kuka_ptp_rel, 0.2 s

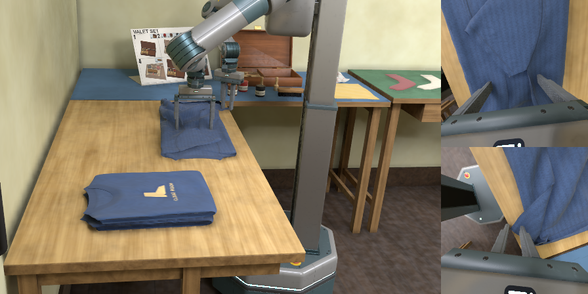R joints 60 34 -125 131 35 -74 43, 274 -160 14, 0 0 -100, 95 -32 0, 29. L joints 56 36 -106 119 47 -75 17, 380 146 16, 0 0 -100, 97 24 0, 126. Torso joints 877. Base. Camera 108 2086 710, 8 -93 -37, -99 -10 5

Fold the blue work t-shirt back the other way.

R: PTP_REL {A1 0.07, A2 0.04, A3 0.07, A4 -0.10, A5 0.07, A6 0.02, A7 -0.08}
R: GRIP(26.4)
L: GRIP(126.2)
